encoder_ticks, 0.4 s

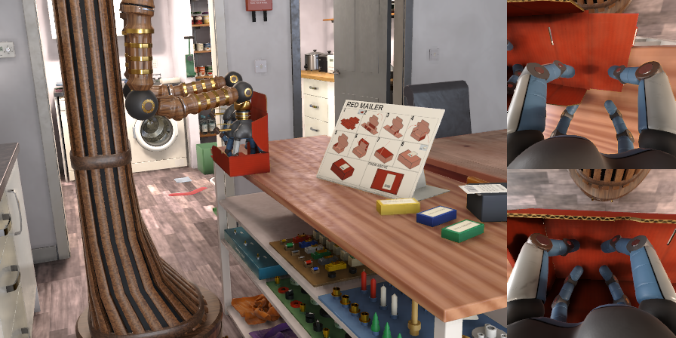R joints -1 -10 -22 105 -4 -96 -27, 419 -75 19, -1 -1 -100, 66 75 -2, 60, tips 0 -43 177, 38 -1 176, 0 36 176, -38 0 177. L joints -16 -11 12 109 17 -97 -38, 455 167 47, 0 -25 -97, -73 66 -17, 89, tips 0 55 179, 54 0 179, 0 -54 179, -55 0 179. Torso joints 631. Base. Camera -43 -2086 512, 23 94 -24, 97 -25 -5
2041,1929,1802,3248,1998,951,1738,60,0,-43,177,38,-1,176,0,36,176,-38,0,177,1871,1925,2190,3288,2240,945,1618,89,0,55,179,54,0,179,0,-54,179,-55,0,179,631,0,0,2048

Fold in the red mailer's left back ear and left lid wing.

2042,1924,1806,3238,2001,974,1729,68,0,-44,178,43,0,178,0,43,179,-43,0,178,1842,1832,2124,3375,2182,1003,1705,90,0,55,179,55,0,179,0,-55,179,-55,0,179,630,0,0,2048
